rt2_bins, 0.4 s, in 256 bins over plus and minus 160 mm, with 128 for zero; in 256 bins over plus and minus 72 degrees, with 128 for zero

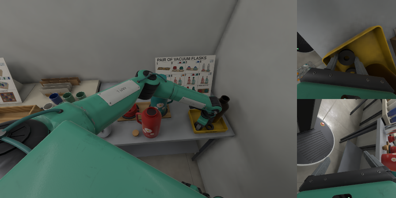R 218 -60 -6, -5 74 -68, 32 65 69, 110. L 610 -80 19, 0 0 -100, 98 -20 -1, 53. Base. Head 27 50. Camera 122 34 735, 57 29 -77, 45 -89 0

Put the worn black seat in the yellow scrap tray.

0 128 128 128 128 128 128 0 128 128 129 128 128 128 110 128 128 128 128 128
